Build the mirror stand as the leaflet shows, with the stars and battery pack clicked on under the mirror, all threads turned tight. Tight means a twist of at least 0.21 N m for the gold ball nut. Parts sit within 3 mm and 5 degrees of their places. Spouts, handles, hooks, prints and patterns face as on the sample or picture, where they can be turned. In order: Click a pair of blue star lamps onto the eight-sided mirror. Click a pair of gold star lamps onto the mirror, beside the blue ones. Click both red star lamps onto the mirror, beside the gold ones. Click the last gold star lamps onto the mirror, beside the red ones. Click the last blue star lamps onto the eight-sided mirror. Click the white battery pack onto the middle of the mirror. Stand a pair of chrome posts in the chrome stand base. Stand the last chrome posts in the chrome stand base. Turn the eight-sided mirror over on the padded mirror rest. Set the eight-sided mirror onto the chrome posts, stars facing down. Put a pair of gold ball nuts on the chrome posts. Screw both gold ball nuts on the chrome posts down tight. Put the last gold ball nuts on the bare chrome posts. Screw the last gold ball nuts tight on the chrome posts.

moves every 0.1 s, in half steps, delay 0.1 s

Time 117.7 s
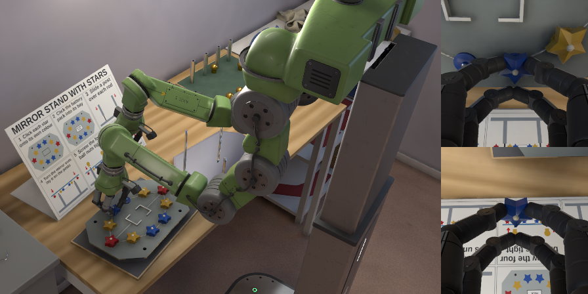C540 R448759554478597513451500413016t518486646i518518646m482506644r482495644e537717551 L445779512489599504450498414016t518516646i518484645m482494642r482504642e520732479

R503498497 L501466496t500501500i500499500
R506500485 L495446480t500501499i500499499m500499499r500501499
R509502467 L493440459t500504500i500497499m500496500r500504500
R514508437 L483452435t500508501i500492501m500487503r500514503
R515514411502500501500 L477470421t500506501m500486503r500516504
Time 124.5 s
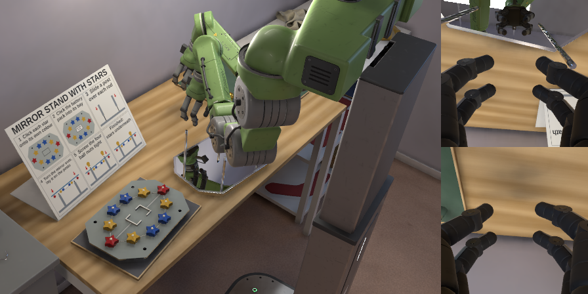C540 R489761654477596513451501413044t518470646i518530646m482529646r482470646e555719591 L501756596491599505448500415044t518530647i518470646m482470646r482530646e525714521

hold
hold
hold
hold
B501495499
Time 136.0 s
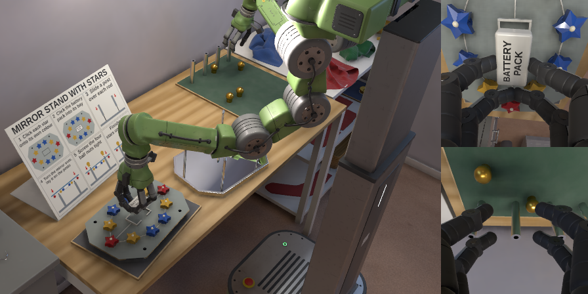C540 R533755719478596516443501418044t518470646i518530646m482529646r482470646e592721652 L463770504496600491588499452026t517519645i518476647m482496640r482505639e539720527

L502522499
L502514499
L502514501
L502512501
L502514501
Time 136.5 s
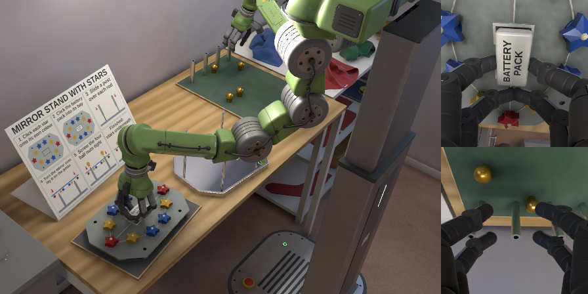C540 R533755719478596516443501418044t518470646i518530646m482529646r482470646e592721652 L463777504497600491588498453026t517519645i518477646m482496640r482505639e540722527

L502518499
L502522499
L504526499t502456472i500559449
L504530499t502454469i500558454
L504530501
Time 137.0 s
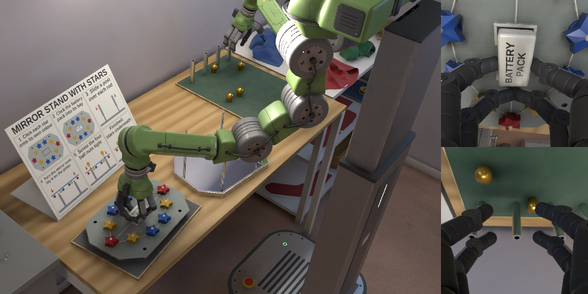C540 R534755719478596516443500418044t518470646i518530646m482529646r482470646e592720652 L463778503496600491588499453026t517521646i518479644m482496640r482505639e539723527

L508530502
Lt500452469i500556457
hold
hold
hold
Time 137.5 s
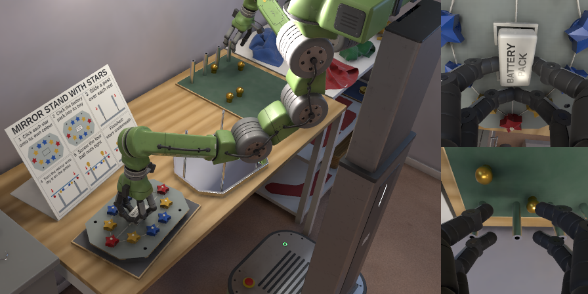C540 R534755719478596516443500418044t518470646i518530646m482529646r482470646e592720652 L462779504496600492588500452026t518522645i518480643m482496640r482505639e539723527

hold
hold
hold
L507528498
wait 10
L509532498
L509536498
L509538498
L509540498
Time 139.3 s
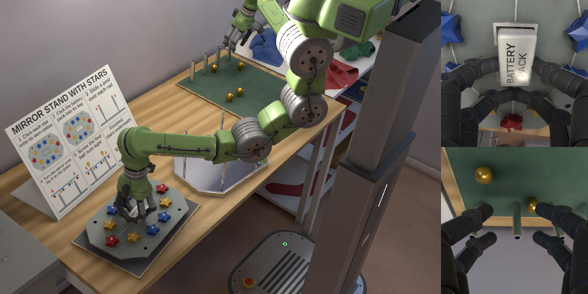C540 R534755719478596516443500418044t518470646i518530646m482529646r482470646e592720652 L462779504496600492588500453026t519522644i518480643m482496640r482505639e539723527

L507536498
hold
hold
Rt500504500i500495500m500496500r500505500 L507510498t500474489i500535484m500523485r500477485
L509488498t500501500i500501501m500501500r500499500
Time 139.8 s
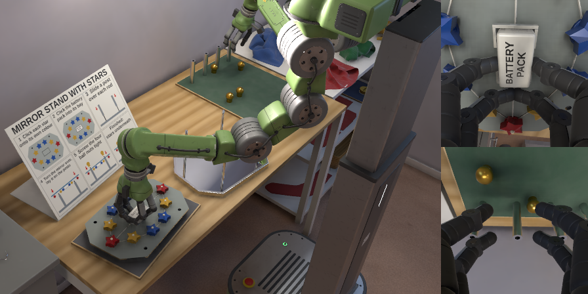C540 R534755719478596516443500418044t518470646i518530646m482529646r482470646e592720652 L463780504496600492588499453027t518521644i518479643m482496640r482505639e538723527

Rt500504500m500496500 L507472498i500501500m500500501r500501500
Rt500501500i500499500m500499500r500501500 L506456502499502502500t500502499i500500499m500499500
Rt500508498i500488497m500488497r500512497 L510438524499510502500t500501499i500500499m500499499r500500499
Rt500501500i500498500m500499500r500502500 L518436553500520500500t500502503i500499502m500483505r500516506
Rt500507498i500489497m500490497r500511497 L522452585499532498500t500502503i500500502m500487505r500512506
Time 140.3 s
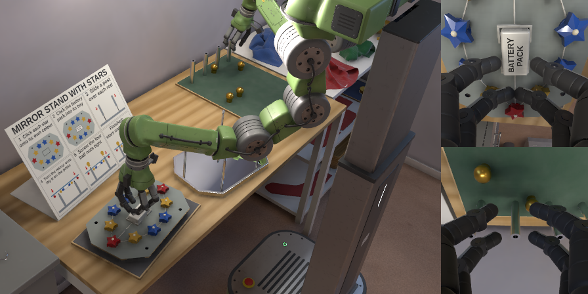C540 R533755719478596516443501418027t518478645i518521645m482521645r482479645e592721652 L464769507496600492586499448031t518524644i518478644m482493641r482508640e540721528

Rt500498502i500504502m500504502r500496502 L525474609499540496500t500492499i500514497m500502500r500498500
Rt500499501r500496501 L526486620501544496500t500498501i500500501m500493502r500507502
Rm500505502 L528488620503546497500
Rt500499500e498500499 L530486621503548497500e517486519
Ri500501500 L530486621501548496500
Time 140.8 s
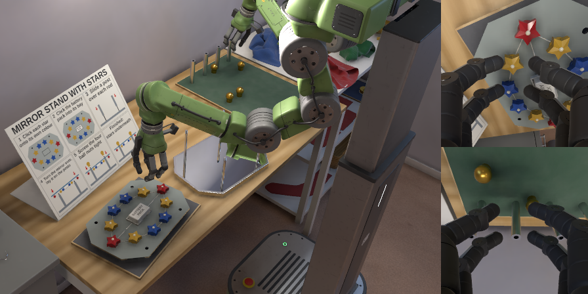C540 R533755719479596516443501418030t518477647i518523647m482523647r482477646e592721652 L471762540495600493556497417029t518523647i518478646m482478646r482522647e549718535

L530486621501546496500
L528486620503546497500
L528486620503546497500
L528486620503548497500
L528486622503548497500
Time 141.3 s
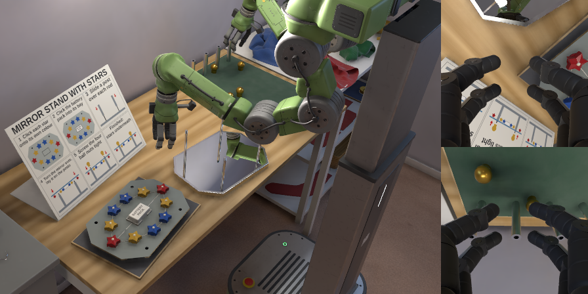C540 R533755719478596516443501418030t518477646i518524647m482523647r482477646e592721652 L478759572495600495517496402030t518523647i518477647m482477647r482523647e548715541

L530486623503546497500
L530486623503546497500
L528484620501548496500
L528484620501548496500e472474563
R499498496 L530484621503546497500e475474568
